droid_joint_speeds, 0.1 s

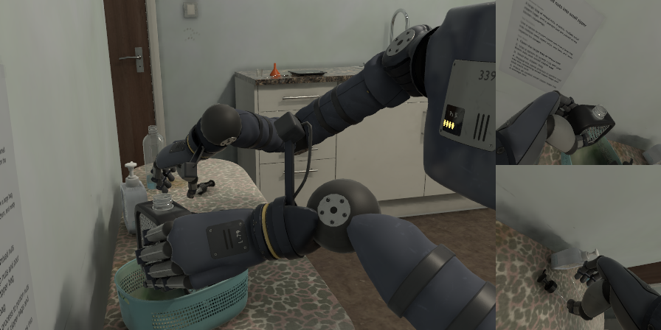R joints 41 45 -46 113 4 -113 52, 524 -360 819, -9 -48 -87, 86 -48 18, 41, tips 14 19 124, 21 75 125, 4 75 125, -13 76 122, -28 77 110. L joints 27 33 -39 123 15 -52 102, 549 38 886, 34 -83 -44, -93 -35 -6, 34, tips 15 -21 124, 21 -70 126, 4 -70 125, -12 -70 121, -28 -88 110. Torso joints 573. Camera 555 565 1126, -19 -94 -27, -98 20 -3

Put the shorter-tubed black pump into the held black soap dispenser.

[0.00, 0.00, 0.00, 0.00, 0.00, 0.00, 0.00, 0.57, 0.000, 0.000, 0.000, 0.000, 0.000, 0.000, 0.000, 0.000, 0.000, 0.000, 0.000, 0.000, 0.000, 0.000, 0.000, 0.00, 0.00, 0.00, 0.00, 0.00, 0.00, 0.00, 0.80, 0.000, 0.000, 0.000, 0.000, 0.000, 0.000, 0.000, 0.000, 0.000, 0.000, 0.000, 0.000, 0.000, 0.000, 0.000, 0.000]
